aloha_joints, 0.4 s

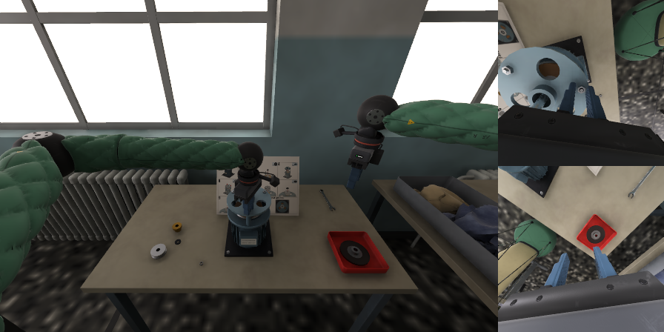R joints 115 65 -107 122 -78 90 6, 634 -329 372, 0 0 -100, 77 -64 0, 46. L joints 94 31 -96 116 90 -84 147, 649 -1 241, 0 0 -100, -89 46 0, 20. Torso joints 685. Base. Head 0 30. Camera 154 -3 709, 86 0 -51, 0 -100 0
[1.633, 0.548, -1.681, 2.021, 1.574, -1.473, 2.560, 0.18, 2.015, 1.134, -1.859, 2.131, -1.360, 1.569, 0.098, 0.42, 0.685, 0.000, 0.000, 0.000, 0.001, 0.525]

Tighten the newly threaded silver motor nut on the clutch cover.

[1.629, 0.547, -1.677, 2.020, 1.572, -1.479, 2.704, 0.00, 2.015, 1.133, -1.859, 2.131, -1.360, 1.570, 0.098, 0.42, 0.685, 0.000, 0.000, 0.000, -0.002, 0.526]
